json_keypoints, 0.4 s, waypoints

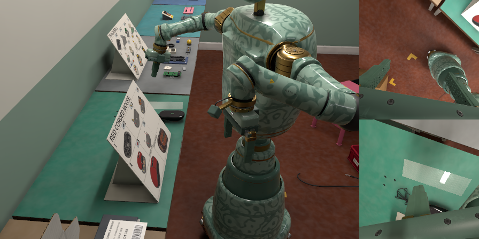R 356 -421 158, 26 2 -97, -96 -12 -26, 0. L 339 441 327, 0 0 -100, 0 -100 0, 110. Base. Camera 725 1137 903, -26 -81 -53, -95 31 -1
{"right": {"points": [324.8, -423.2, 273.7, 365.4, -419.6, 160.4, 346.3, -422.0, 155.2]}, "left": {"points": [338.9, 441.5, 446.8, 339.1, 376.2, 326.9, 339.0, 506.2, 326.6]}, "base": [0.0, 0.0, 0.000]}

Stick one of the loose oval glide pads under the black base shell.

{"right": {"points": [464.8, -381.7, 216.1, 505.6, -392.1, 103.3, 486.6, -388.7, 97.9]}, "left": {"points": [338.5, 441.4, 446.9, 338.8, 376.2, 327.0, 338.6, 506.2, 326.8]}, "base": [-0.1, 0.0, -0.001]}
